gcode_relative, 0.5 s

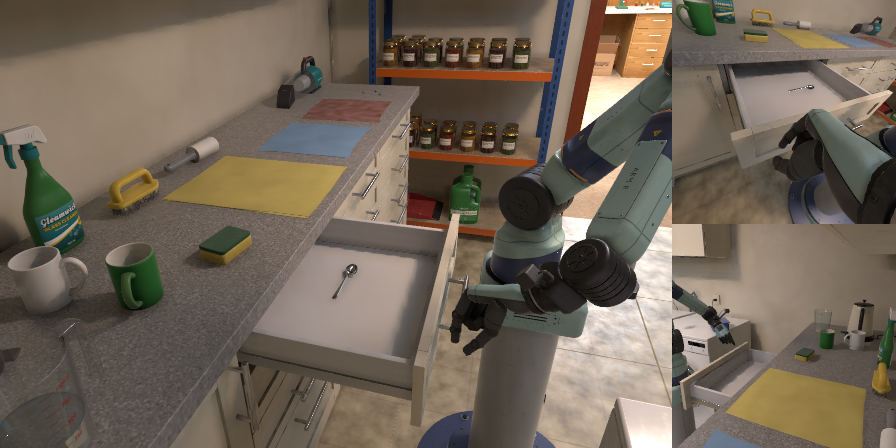R 126 366 112, 36 32 -87, 73 -68 5, 5, tips 15 32 124, 16 61 125, 6 43 74, -10 41 66, -21 39 60. Camera 114 999 673, 30 -83 -48, -95 -32 -4

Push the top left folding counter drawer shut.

G91 G1 X21.4 Y0.1 Z-74.5 A2.1 B-0.4 C-1.0 S5.2
